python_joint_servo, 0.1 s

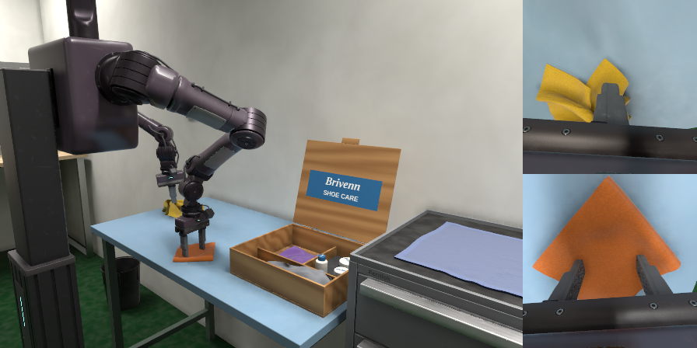R joints 65 23 -115 99 -58 -28 66, 317 -68 16, 0 0 -100, -99 -12 0, 65. L joints 85 51 -121 91 -50 -8 14, 482 295 82, 11 -1 -99, -90 43 -10, 0. Torso joints 860. Base. Camera -363 -1035 523, 71 68 -21, 69 -72 0
right.servo_j([1.140, 0.400, -2.005, 1.722, -1.020, -0.485, 1.150])
right.gripper.move(0.065)
left.servo_j([1.479, 0.889, -2.117, 1.593, -0.865, -0.139, 0.246])
left.gripper.move(0.000)
torso.move(0.860)
base.move(0.000, 0.000, 0.000)

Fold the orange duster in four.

right.servo_j([1.152, 0.388, -2.040, 1.739, -1.004, -0.484, 1.023])
left.servo_j([1.479, 0.889, -2.117, 1.594, -0.866, -0.139, 0.246])
